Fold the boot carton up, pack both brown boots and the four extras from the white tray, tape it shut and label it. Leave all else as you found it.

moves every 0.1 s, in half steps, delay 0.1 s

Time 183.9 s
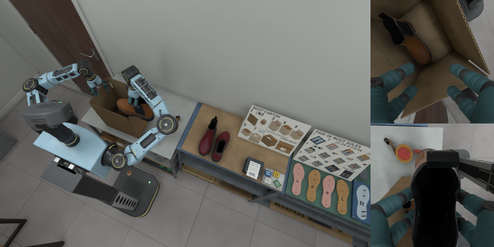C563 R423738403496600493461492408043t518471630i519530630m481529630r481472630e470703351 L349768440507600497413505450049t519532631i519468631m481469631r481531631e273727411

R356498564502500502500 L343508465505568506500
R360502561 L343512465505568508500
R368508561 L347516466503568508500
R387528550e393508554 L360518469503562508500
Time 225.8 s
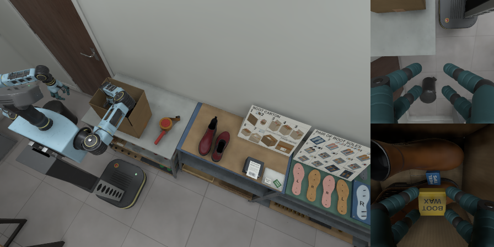C563 R366824443501600499409501542035t518475631i519526631m481526631r481474631e410733394 L290773437500600500456500410029t518523631i519478631m481477631r481522631e218723413

R502614496e464576500
R504586498
R504564496i500488497
R502538496
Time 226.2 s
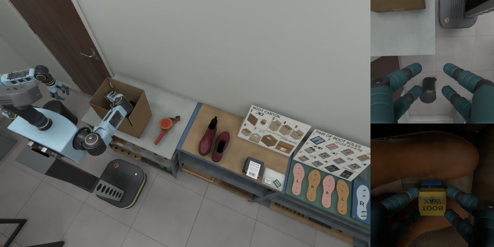C563 R366843443501600499409501542035t518475631i519526631m481526631r481474631e404745394 L290773437500600500456500410029t518523631i519478631m481477631r481522631e218723413

R502522496t500505499i500491498m500491498r500509498
R502510498t500502500i500497500m500497500r500503500
Rt500499500i500501500m500501500r500499500
Rt500497500i500503500m500503500r500497500
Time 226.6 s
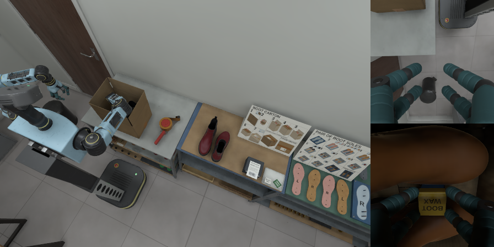C563 R366847443501600500409501542036t518474631i519527631m481526631r481473631e403747393 L290773437500600500456500410029t518523631i519478631m481477631r481522631e218723413

Rt500495500i500505500m500505500r500495500
Rt500493500i500506500m500506500r500494500
Rt500495500r500496500
R500498496t500498500
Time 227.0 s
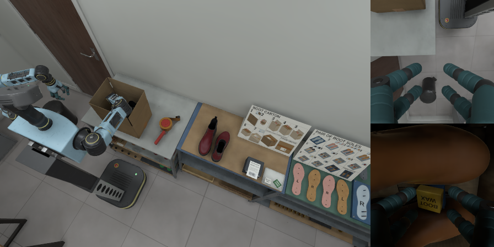C563 R366847443501600500409501542047t518468631i519532631m481531631r481469631e403747393 L290773437500600500456500410029t518523631i519478631m481477631r481522631e218723413

Ri500501500m500501500
R500492496
R502482498
R502462498
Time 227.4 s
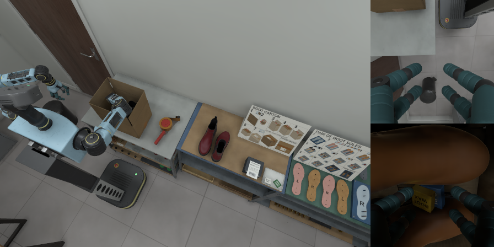C563 R365846443501600500409501542050t518467631i519533631m481533631r481468631e404746393 L290773437500600500456500410029t518523631i519478631m481477631r481522631e218723413

R502440498
R500408496e527436505
R500382496e534420500
R502360496e534410498
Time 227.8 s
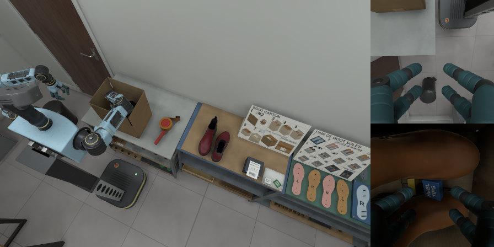C563 R366838443501600500409501542050t518467631i519533631m481533631r481467631e407740394 L290773437500600500456500410029t518523631i519478631m481477631r481522631e218723413

R502348496e535412490
R500340498e529412487
R500338498e524418483
R500340496e520420480
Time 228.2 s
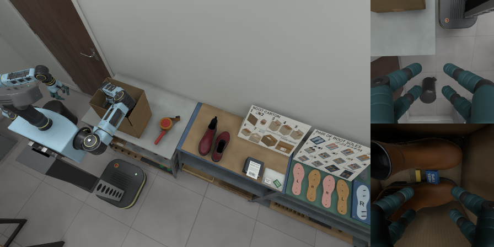C563 R365809443501600501409500542050t518467631i519533631m481533631r481467631e414721392 L290773437500600500456500410029t518523631i519478631m481477631r481522631e218723413

R501342494498496500500e516426478
R503354488498486500500e514432476
R504370479498472500500t500506500i500494500m500494500r500506500e515442474
R508396467498452500500t500502500i500497500m500497500r500503500e521458474
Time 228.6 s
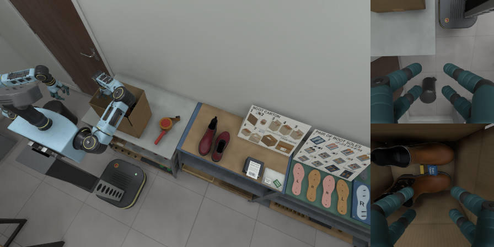C563 R366783442501600501407500538050t518467631i519533631m481533631r481468631e418708387 L290773437500600500456500410029t518523631i519478631m481477631r481522631e218723413

R511422457498436500500t500505499i500491499m500492499r500508499e527472473
R514452448498422500500t500505500i500495500m500495500r500505500e533486472
R516478444498414500500i500495500m500495500r500505500e535498474
R516498446498416500500t500504500i500496500m500496500r500504500e534506476
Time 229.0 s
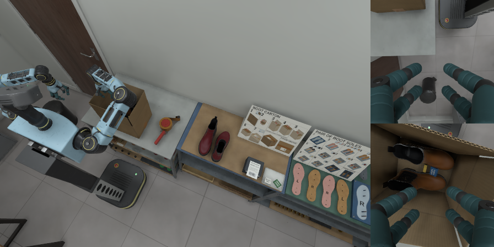C563 R367770435500600501400500500036t518474631i519526631m481526631r481474631e423704382 L290773437500600500456500410029t518523631i519478631m481477631r481522631e218723413

R513510452498426500500i500496499
R510514463498444500500t500505499i500491498m500492498r500509498
R507512473500462500500t500502500i500497500m500498500r500502500
R504508483500478500500t500505499i500494499m500493499r500507499
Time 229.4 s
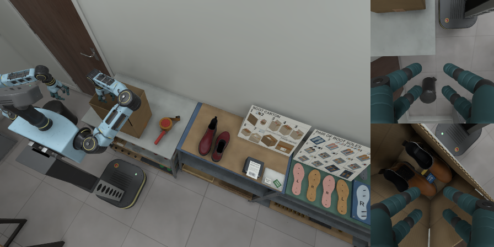C563 R369772428500600500408500460026t518478630i519520630m481521630r481480630e428706379 L290773437500600500456500410029t518523631i519478631m481477631r481522631e218723413

Rt500499501i500503501m500503501r500497501
Ri500504501m500503501
hold
hold
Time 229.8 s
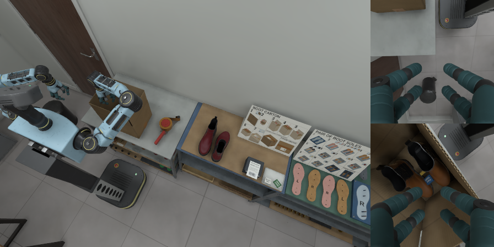C563 R369773427500600500411500454027t518478631i519521631m481521631r481479631e429707379 L290773437500600500456500410029t518523631i519478631m481477631r481522631e218723413

Ri500501500
hold
R504500496 L504498496
R508500495 L506498495
hold
L504498496
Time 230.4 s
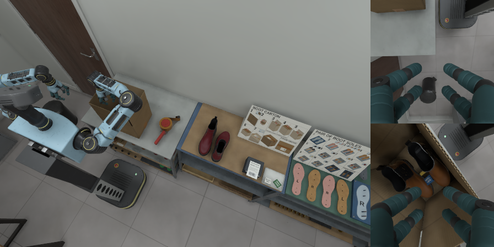C563 R370773427500600500411500454028t518478631i519522631m481522631r481478631e429707378 L290773437500600500456500410029t518523631i519478631m481477631r481522631e218723413

hold
R502498496
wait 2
B500497500
B500491500
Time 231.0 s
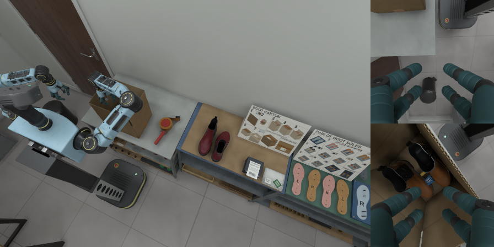C563 R370773426500600500411500454028t518478631i519522631m481522631r481478631e430707378 L290773437500600500456500410029t518523631i519478631m481477631r481522631e218723413

B500483500
R507500493500500500500 B499476500
B499470500
B499464500
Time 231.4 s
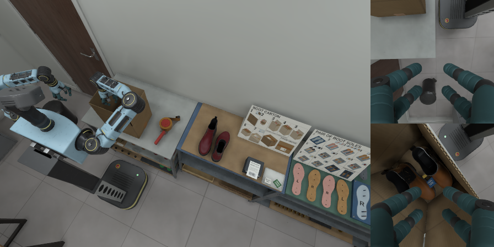C563 R377773423500600500411500454028t518478631i519522631m481522631r481478631e438707374 L297773434500600500456500410029t518523631i519478631m481477631r481522631e227722410

B499458499
B498453499
B498448500
B499443500
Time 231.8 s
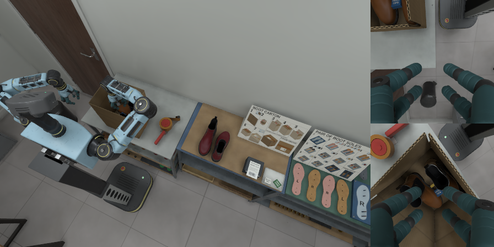C563 R394773415500600500411500454028t518478631i519522631m481522631r481478631e456707366 L314773426500600500456500410029t518523631i519478631m481477631r481522631e245723401

B499439500
B498436499
B498433499
B498431499
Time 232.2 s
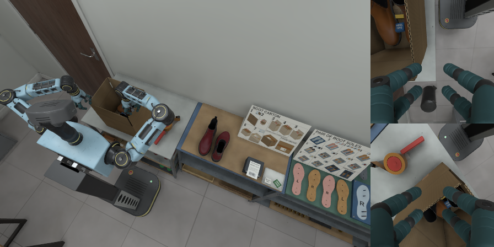C563 R419773404500600500411500454028t518478631i519522631m481522631r481478631e481707354 L339773415500600500456500410029t518523631i519478631m481477631r481522631e270723390

B498429500
B498429500
B498429500
B498429499
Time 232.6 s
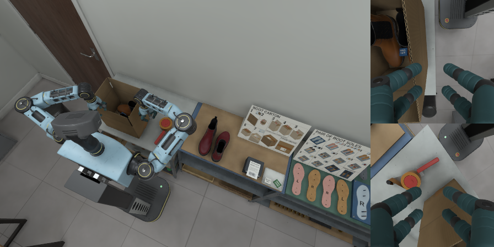C563 R446773391500600500411500454028t518478631i519522631m481522631r481478631e508707342 L366773402500600500456500410029t518523631i519478631m481477631r481522631e297723377

B498430499
B498432499
B498435500
B499438500
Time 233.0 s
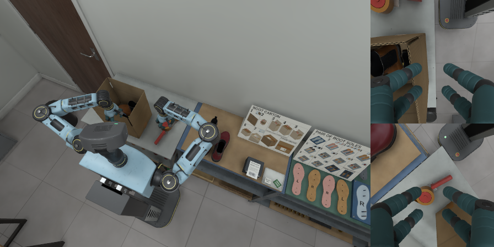C563 R473773379500600500411500454028t518478631i519522631m481522631r481478631e535707329 L394773390500600500455500410029t518523631i519478631m481477631r481522631e324723365

B499442500
B499446499
B498451499
B499457500
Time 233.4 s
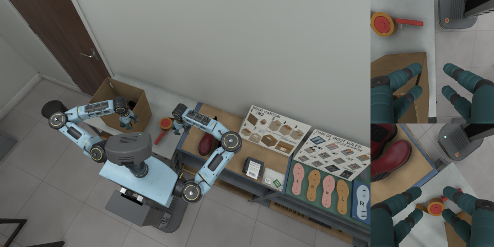C563 R496773368500600500411500454028t518478631i519522631m481522631r481478631e556707319 L416773380500600500455500411029t518523631i519478631m481477631r481522631e345723355

B499462500
B499468500
B499475500
B500482500
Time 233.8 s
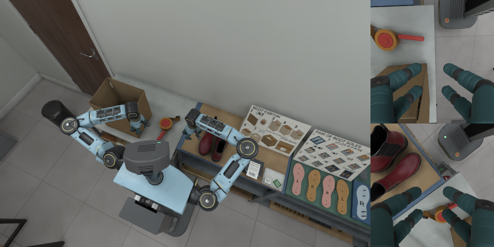C563 R510773362500600500411500454028t518478631i519522631m481522631r481478631e569707313 L430772373500600500455500411029t518523631i519478631m481477631r481522631e358723349

B500488500
B500494500
B500496500
B500492500
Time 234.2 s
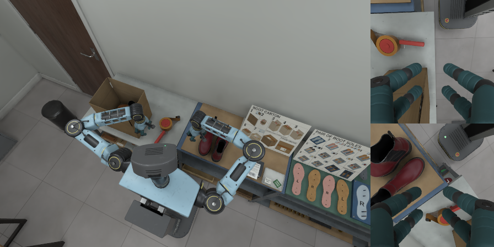C563 R514773360500600500411500454028t518478631i519522631m481522631r481478631e572707312 L434773371500600500455500411029t518523631i519478631m481477631r481522631e361723348

B501485500
B501477500
B501470500
B501464500
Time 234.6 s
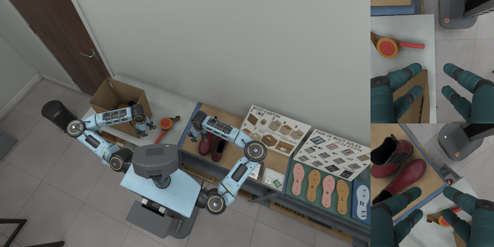C563 R519773358501600500411501454028t518478631i519522631m481522631r481478631e581707308 L439773369500600500455500411029t518523631i519478631m481477631r481522631e370722345

B502458500
B502453500
B503448500
B503444500
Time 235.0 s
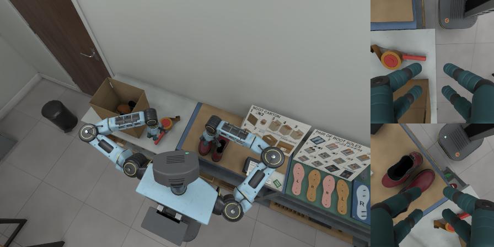C563 R537773351500600500411500454028t518478631i519522631m481522631r481478631e599707301 L458773362500600500455500411029t518523631i519478631m481477631r481522631e388723338

B503440500
B502437499
B503434499
B503431500
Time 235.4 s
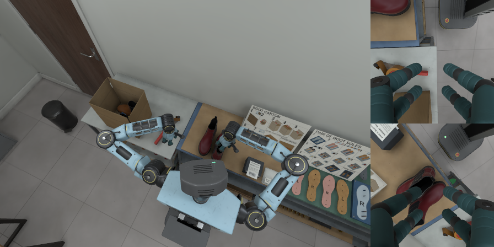C563 R562773342500600500411500455028t518478631i519522631m481522631r481478631e624707291 L482773353500600500455500411029t518523631i519478631m481477631r481522631e413723329

B503430500
B503429500
B504429500
B504430500
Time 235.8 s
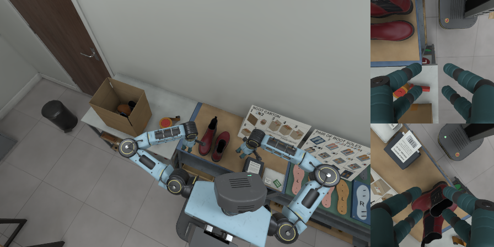C563 R586773332500600500411500455028t518478631i519522631m481522631r481478631e645707283 L507773344500600500455500411029t518523631i519478631m481477631r481522631e434723320

B503431500
B503433500
B503435500
B503439499
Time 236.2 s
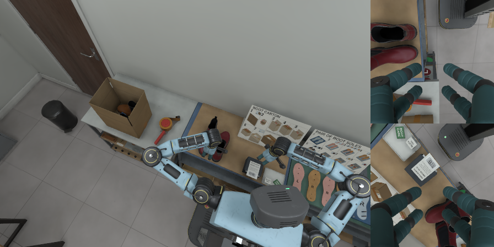C563 R618773320500600500411500455028t518478631i519522631m481522631r481478631e679707271 L538773332500600500455500411029t518523631i519478631m481477631r481522631e468723307

B502443500
B502447500
B502452500
B502458500
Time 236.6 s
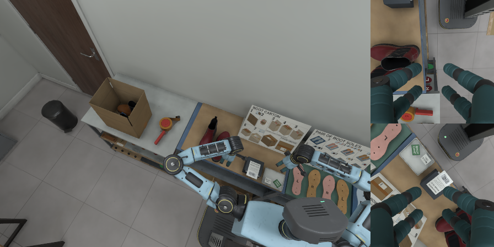C563 R640773311500600500411500455028t518478631i519522631m481522631r481478631e700707262 L560773323500600500455500411029t518523631i519478631m481477631r481522631e490723299

B502463500
B501469500
B501476500
B501483500
